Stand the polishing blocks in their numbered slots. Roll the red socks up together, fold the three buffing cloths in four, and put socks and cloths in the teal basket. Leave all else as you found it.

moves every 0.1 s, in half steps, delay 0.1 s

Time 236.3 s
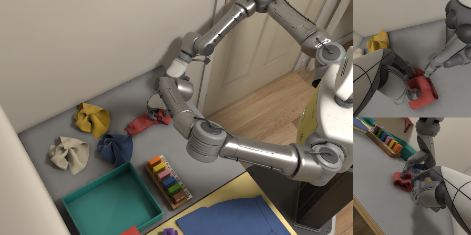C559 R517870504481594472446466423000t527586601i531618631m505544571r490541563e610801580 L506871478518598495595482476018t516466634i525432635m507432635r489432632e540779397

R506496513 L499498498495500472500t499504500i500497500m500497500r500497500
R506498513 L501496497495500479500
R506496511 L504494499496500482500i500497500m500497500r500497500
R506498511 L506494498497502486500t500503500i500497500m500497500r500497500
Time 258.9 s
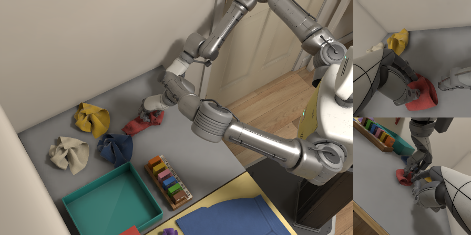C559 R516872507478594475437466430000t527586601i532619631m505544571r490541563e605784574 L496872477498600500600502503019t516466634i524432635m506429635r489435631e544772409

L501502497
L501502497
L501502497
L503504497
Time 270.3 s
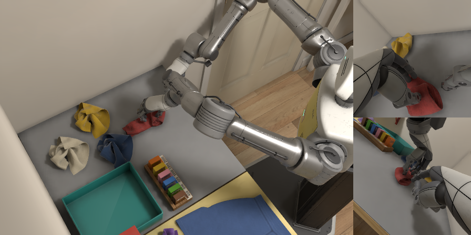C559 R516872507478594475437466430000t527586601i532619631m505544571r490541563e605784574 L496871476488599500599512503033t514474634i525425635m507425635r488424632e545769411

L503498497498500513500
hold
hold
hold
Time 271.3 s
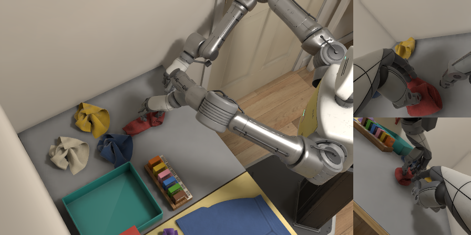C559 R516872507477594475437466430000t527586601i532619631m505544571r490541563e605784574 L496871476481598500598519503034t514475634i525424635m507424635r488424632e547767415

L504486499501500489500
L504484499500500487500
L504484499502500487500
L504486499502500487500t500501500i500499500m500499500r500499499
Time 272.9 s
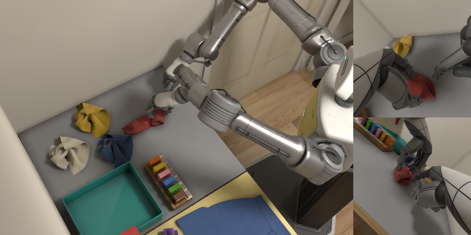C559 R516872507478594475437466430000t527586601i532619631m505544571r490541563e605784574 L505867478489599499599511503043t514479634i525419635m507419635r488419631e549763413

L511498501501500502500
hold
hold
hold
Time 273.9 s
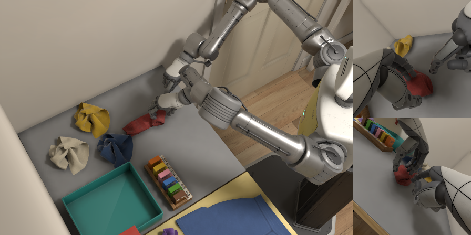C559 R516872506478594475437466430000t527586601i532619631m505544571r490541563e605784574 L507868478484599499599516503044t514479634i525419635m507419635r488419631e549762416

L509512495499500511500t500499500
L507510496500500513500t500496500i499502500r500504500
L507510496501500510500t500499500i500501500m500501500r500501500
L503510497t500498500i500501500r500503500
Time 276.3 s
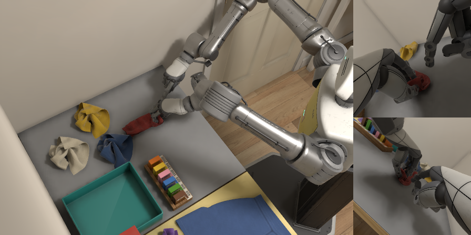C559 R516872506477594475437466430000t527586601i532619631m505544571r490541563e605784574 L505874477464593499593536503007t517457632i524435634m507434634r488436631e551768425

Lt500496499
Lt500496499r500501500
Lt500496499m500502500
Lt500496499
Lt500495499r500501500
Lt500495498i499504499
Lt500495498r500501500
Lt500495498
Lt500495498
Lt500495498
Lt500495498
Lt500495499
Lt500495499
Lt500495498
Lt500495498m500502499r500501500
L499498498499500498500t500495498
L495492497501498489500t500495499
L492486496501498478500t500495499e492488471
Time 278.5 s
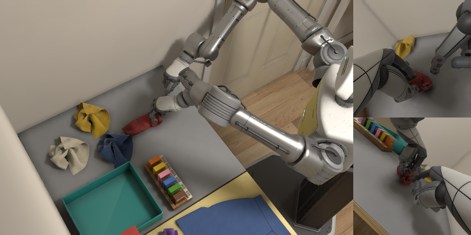C559 R516872506478594475437466430000t527586601i532619631m505544571r490541563e605784574 L503871477482598499598518505005t517457633i524436634m507435634r488439631e549765419

L494484496504498473500t500495498
L494484496504498473500t500494498
L492486496503496472500t500494498
L491490497503494472500t500494498
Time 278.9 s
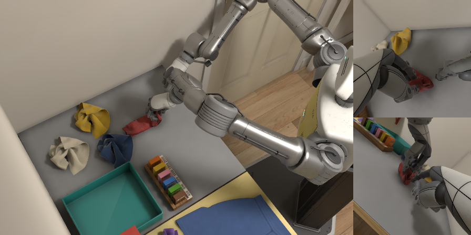C559 R516872507477594475437466430000t527586601i532619631m505544571r490541563e605784574 L503868476501600500600499507005t517457632i525437634m507435634r488439631e547765411

L488492496505492471500t500494498
L490492495505492471500t500494498
L490490495505494471500t500494498
L490492495505494471500t500494498
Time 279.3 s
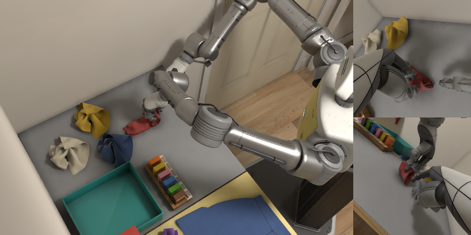C559 R515872507477594475437466430000t527586601i532619631m505544571r490541563e605784574 L501867476521598503597478512005t517457632i525437634m507435634r488439631e543771405

L490494495505492471500t500494498
L490496495506492473500t500494498
L490498495505492477500t500494498
L489502493504490482500t500495498
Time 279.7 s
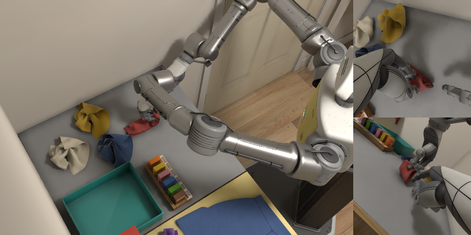C559 R515872507477594475437466430000t527586601i532619631m505544571r490541563e605784574 L500865476540591507590459516005t517457632i525437634m507435634r488439631e541779402

L489504493503490484500t500495498
L490504495503488484500t500495498
L490504495505488484500t500494498
L489504493505488484500t500494499
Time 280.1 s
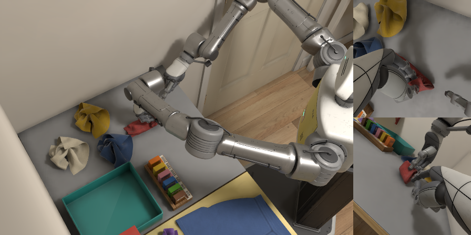C559 R515872507477594475437466430000t527586601i532619631m505544571r490541563e605783574 L498866475549586512584449521005t517457632i525437634m507435634r488439631e540785402

L489504493506490485500t500494499
L492504494504492486500t500494498
L496502495504494492500t500494498i499504499m500503500r500501500
Lt500494498
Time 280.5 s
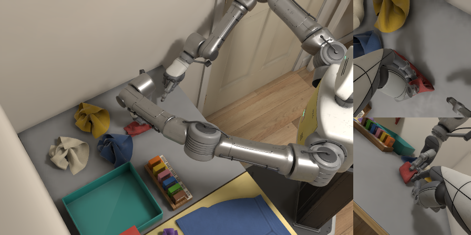C559 R515872506478594475437466430000t527586601i532619631m505544571r490541563e605783574 L495867475557580519576440525005t517457633i525437634m507435634r488439631e539791403

Lt500494498
Lt500493498i500505499r500501500
Lt500493498
Lt500493498
L501498497t500492497m499503499r500501500
L497500497499498498500t500492497i499505498
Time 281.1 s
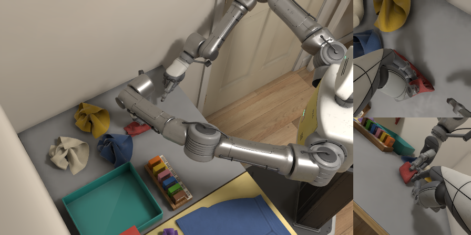C559 R515872507478594475437466430000t527586601i532619631m505544571r490541563e605784574 L495867475558579520575439525004t517457633i525437635m507436635r488440631e539791403

L494504496497496499500t500492497
L494506494497494499500t500492497
L496506493500492500500t500492497
L496506493500492500500t500492498i499505499
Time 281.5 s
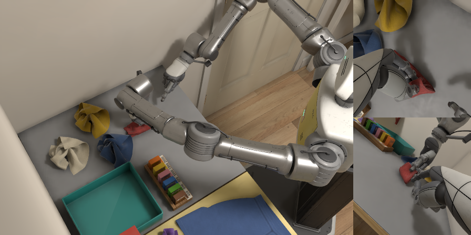C559 R515872507478594475437466430000t527586601i532619631m505544571r490541563e605784574 L494868474558579521574438528004t517457633i525438635m506437635r488441631e539793404

L496506493500494500500t500492498
L496504493499496503500t500492497
L496504493499496504500t501491497i499506498m500503499r500501500
L496502493497494505500t501491497
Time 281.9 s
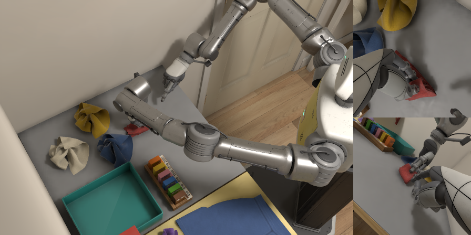C559 R515872506478594475437466430000t527586601i532619631m505544571r490541563e605784574 L492870473557579523573439531004t517457634i525438635m506437635r488441631e539794404

L496504495497494505500t500491497
Lt501491497
Lt501491497
Lt501491497
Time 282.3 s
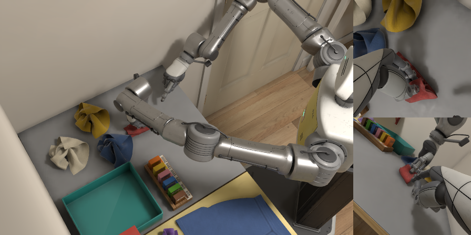C559 R515872506478594475437466430000t527586601i532619631m505544571r490541563e605784574 L491871473554581524573441534004t517457633i525438635m506437635r488442631e539793404

Lt501491497
Lt501491497
Lt501491497
Lt501491497
Lt501491497
Lt501491497
Lt501491497
Lt501491497
Lt501491497
Lt501491497
Lt501491497
Lt501491497
L503496497499500504500t500493498i499505499
L501496497497500509500t500499499i500502499m500501500r500497500
L501494496497500509500t499505500i500499500m500499500r500494500
L501496497499500504500t499504500m501500500r500495500
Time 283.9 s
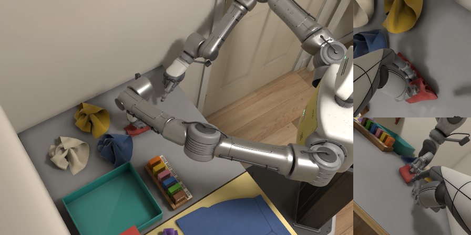C559 R515872506478594475437466430000t527586601i532619631m505544571r490541563e605784574 L491870473550583523576445535005t517459634i525438635m506437635r488440631e539792403

L503496497t499507501i500496500m501496500r500494500
L504496499501500497500t499504501i500498500m500498500r500498500
L504494499t499505500i500496500m500496500r500495500
Lt500501500i500499500m500499500r500499500
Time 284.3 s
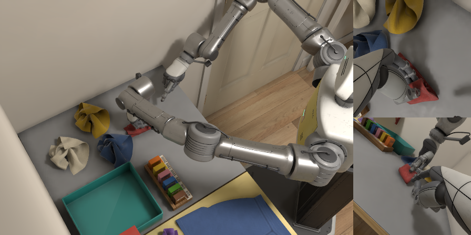C559 R515872506478594475437466430000t527586601i532619631m505544571r490541563e605784574 L491870472550583523576445535015t516465634i525435635m507434635r488434631e539791403

L502494499497500505500t500503500i500496500m500496500r500496500
L499494498494500515500t500501500i500499500m500499500r500499500
L499494496492500520500t499504500i500496500m500496500r500496500
L499496496491500518500t500501500i500499500m500499500r500499500
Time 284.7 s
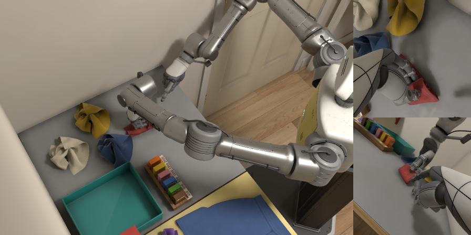C559 R515872506478594475437466430000t527586601i532619631m505544571r490541563e605784574 L490869472545587521579450536020t516468634i525431635m507431635r488431631e539789403

L499496496492500515500t499503500i500496500m500496500r500496500
L499498496494500515500t500501500i500499500m500499500r500499500
L499498496491500518500t499504500i500496500m500496500r500496500
L499498498489500523500t500501500i500499500m500499500r500499500
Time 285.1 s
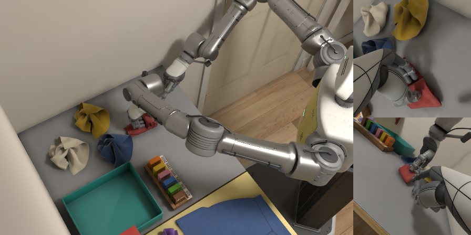C559 R515872506478594475437466430000t527586601i532619631m505544571r490541563e605784574 L489869472535592517584461538026t515471634i525428635m507428635r488428631e540784404

L502500499488500527500t499503500i500496500m500497500r500496500e510474530
L501498497488500527500t500501500i500499500m500499500r500499500
L501500497487500525500t500503500i500497500m500497500r500497500
L501500497487500525500
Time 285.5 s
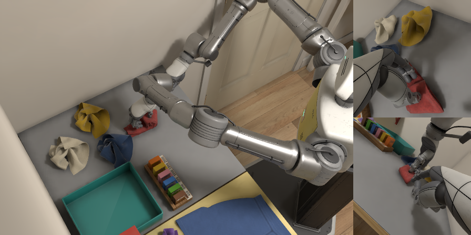C559 R516872507478594475437466430000t527586601i532619631m505544571r490541563e605784574 L488870471517598508589481541032t515473634i525425635m507425635r488424631e542778408

L502500499487500525500
L504496499489500525500
L506498498489500523500t500501500
L506496498489500523500
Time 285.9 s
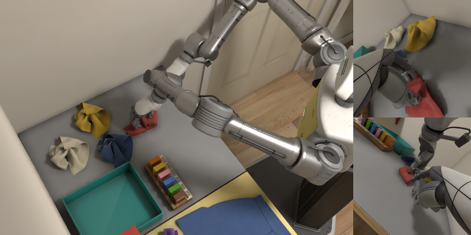C559 R516872507478594475437466430000t527586601i532619631m505544571r490541563e605784574 L488870471502600501591497542036t514475634i525423635m507423635r488423631e545773414

L504496501489500523500t500501500i500499500m500499500r500499500
L504496501491500522500
L504498499492500515500t500501500
hold
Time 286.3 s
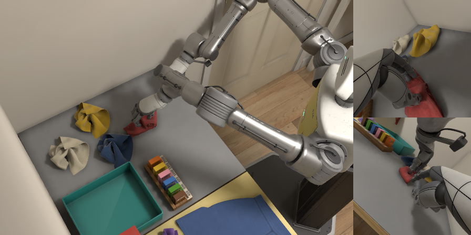C559 R516872507478594475437466430000t527586601i532619631m505544571r490541563e605784574 L488870471485599494590517541038t514476634i525422635m507422635r488422631e548770422

hold
hold
hold
L504494499501500497500i500499500m500499500r500499500
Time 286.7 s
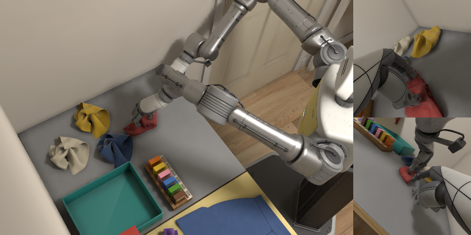C559 R515872506478594475437466430000t527586601i532619631m505544571r490541563e605784574 L488869471483598493589518541038t514477634i525422635m507422635r488422631e549770423

L504490501503500495500
L504486501504500492500
L502486499506500492500
L501486497505500490500
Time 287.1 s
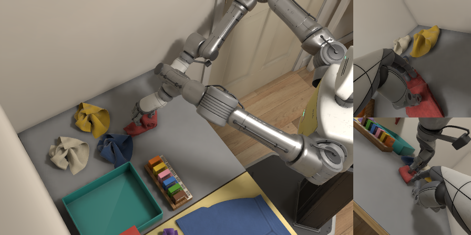C559 R516872507478594475437466430000t527586601i532619631m505544571r490541563e605784574 L488868472487599494590515541039t514477634i525422635m507421635r488421631e549770422

L503486497503500491500
L504486499504500492500
L504486501504500494500t500502500i500498500m500498500r500498500e498500494
L509492501e501500502
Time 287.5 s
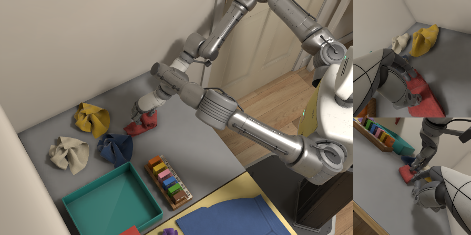C559 R515872507478594475437466430000t527586601i532619631m505544571r490541563e605784574 L489865472493600497591507542040t514477634i525421635m507421635r488421631e548769418

L513496502i500499500e503500508
L516500503498500501500t500502500i500499500m500499500r500499500
L514498504499500503500i500499500
L514498504t500502500i500498500m500498500r500498500
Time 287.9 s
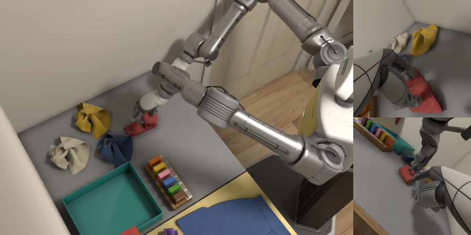C559 R516872507478594475437466430000t527586601i532619631m505544571r490541563e605784574 L491865473494600497591507542044t514479634i525419635m507419635r488419631e549767419

L514498504499500503500
L516498503499500503500t500502500i500498500m500498500r500498500
L516498503499500503500
L514498504t500503500i500498500m500498500r500498500
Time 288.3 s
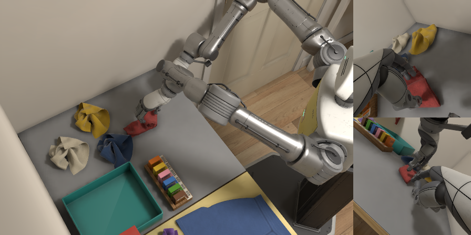C559 R516872507478594475437466430000t527586601i532619631m505544571r490541563e605784574 L494865474492600496591509542048t513481634i525417635m507417635r488417631e550766421

L514500504499500503500t500501500
L515500506t500503500i500497500m499497500r501497500
L516498505t500501500i500499500m499499500r501499500
L516498503501500502500t500503500i500497500m500498500r500497500
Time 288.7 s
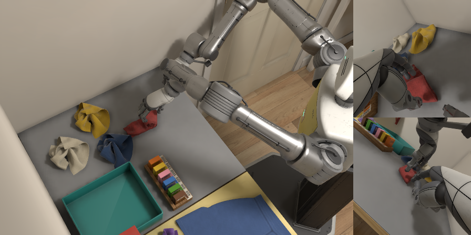C559 R516872507478594475437466430000t527586601i532619631m505544571r490541563e605784574 L496865475491599496590510541053t513483634i525415635m506414635r489414631e551765423

L514498504499500503500t500501500i500499500r500499500
L514498504t500503500i500497500m500497500r500497500
L514498504
hold
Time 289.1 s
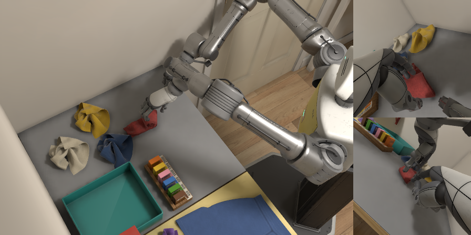C559 R516872507478594475437466430000t527586601i532619631m505544571r490541563e605784574 L499865476489599495590512541057t513486634i525412635m506412635r489412631e552765424

hold
hold
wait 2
L504502499499498504500i500501500m500501500r500501500
L506506498499498509500t500499500
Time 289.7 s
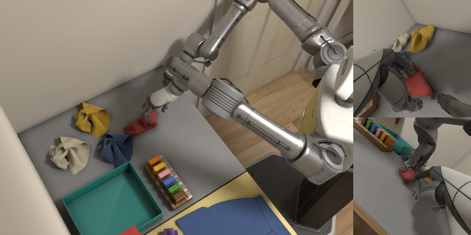C559 R516872507478594475437466430000t527586601i532619631m505544571r490541563e605784574 L499865477489599495590512541059t512487634i525412635m506411635r489411631e552764425

L506510498497500509500
L503510497495500510500t500498500i500501500m500501500r500501500
L503510497495500510500t500496500i500502500r500501500
L506510498495500510500t500499500m500501500r500501500
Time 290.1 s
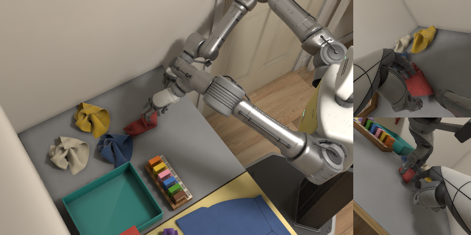C559 R516872507478594475437466430000t527586601i532619631m505544571r490541563e605784574 L500867477483598492589519541057t513485634i525413635m506412635r489412631e553765428

L506510498495500510500t500497500i500502500m500501500r500504500
L506510498495500510500t500500499i500501500m500502500r500502500
L506510498495500510500t500500499
L506510498495500510500t500499500i500502500r500501500e499524515
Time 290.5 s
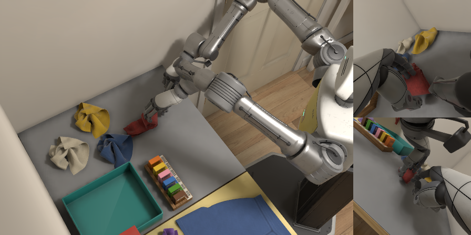C559 R516872507478594475437466430000t527586601i532619631m505544571r490541563e605784574 L500870476476596489587527541053t513483634i525415635m506414635r489415631e555767433

L503510497i500501500r500503500e494524506
L501510496500500500500t500494500i500503500m500502500r500505500e493516498
L499506496503500497500t500498500m500503500r500502500
L499504498503500497500t500498500m500501500r500503500
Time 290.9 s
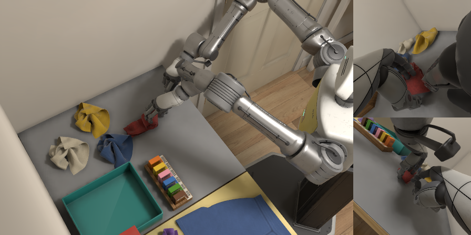C559 R515872507478594475437466430000t527586601i532619631m505544571r490541563e605784574 L500872476473595487587530540048t514480634i525417635m506416635r489418631e555770435

L499506498503500497500t500494500i500504500m500502500r500504500
L499506496t500498500i500503500m500503500r500503500
Lt500497500i500504500m500505500r500502500
L499500496498500501500t500498500i500505500m500505500r500503500
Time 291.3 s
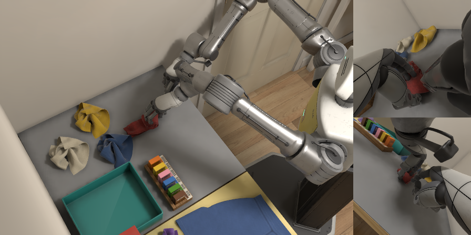C559 R516872507477594475437466430000t527586601i532619631m505544571r490541563e605784574 L500873476475596489587528541041t514477634i525420635m506419635r489421631e554770434

L499500496497500503500t500497500m500505500
L499500496497500505500i500502500m500501500r500505500
L497500497499500504500t500493499i499504499m500502499r500505500
L497500497497500505500t501489498i499506499m500503499e494518500
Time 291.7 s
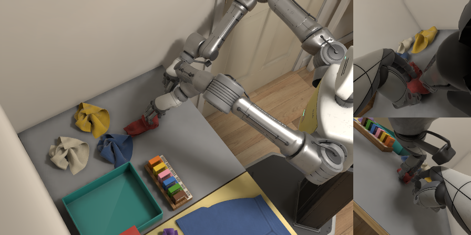C559 R516872507477594475437466430000t527586601i532619631m505544571r490541563e605784574 L499873476473595487587530540035t515474634i525424635m506423635r489425631e554771435

L498500494498500507500t501490498e491522497
L498500494498500507500t500493498i500505499m500503500r500502500e493518498
L499500496496500508500t500496499m500503500r500503500e494520500
L499500498497500509500t499497500i500504500
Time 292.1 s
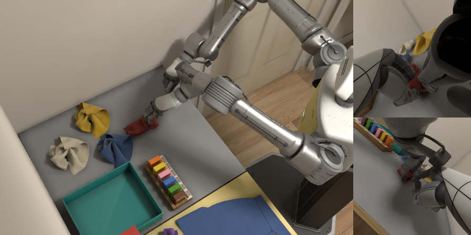C559 R515872507478594475437466430000t527586601i532619631m505544571r490541563e605784574 L498873475469594486585535540019t516464632i524430634m506427634r489429632e553773434

L499500496497500509500t499497500i500503500m500502500r500503500e495522504
L497500497497500509500t499497500i500503500m500502500
Lt500496499i500504499m500503500r500503500e494520502
L499500496499500503500t500496499m500503500r500503500
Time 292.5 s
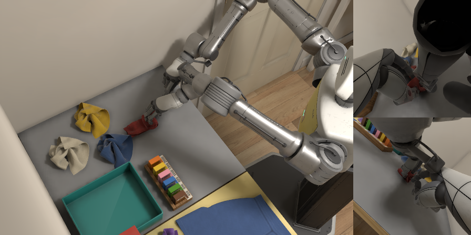C559 R516872507478594475437466430000t527586601i532619631m505544571r490541563e605784574 L497874475463591483583541539015t517462632i525432635m506429634r489432632e553776435

L498500494t500496499m500503500
L498500494t499496500i499503500r500502500
Lt499496499
Lt500496499i500504499m500502499r500502500
